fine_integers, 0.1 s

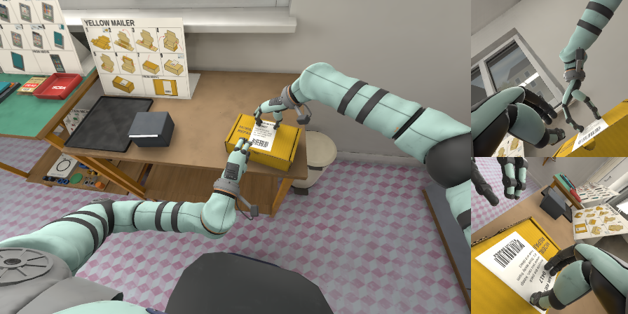R 598 39 790, 1 1 -100, 15 99 1, 39, tips 12 13 105, 18 65 106, 3 65 106. L 469 78 824, 87 -14 -47, -49 -6 -87, 17, tips 13 -24 105, 18 -54 105, 4 -54 105. Base. Head 14 45. Camera 198 20 1243, 49 17 -86, 24 -97 -6
59755,3862,78989,2336,31245,91,3946,1243,1334,10508,1783,6544,10555,338,6537,10553,46862,7766,82368,-15875,16282,-10906,1748,1306,-2364,10470,1758,-5384,10511,362,-5360,10541,0,0,0,2488,7817

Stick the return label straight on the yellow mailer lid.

59788,3798,78373,2378,31293,40,3942,1353,1481,10529,1787,6537,10558,288,6832,10679,46458,11890,84048,-15992,16428,-10688,1689,1293,-2457,10468,1756,-5392,10510,314,-5373,10540,7,2,1,2463,7817
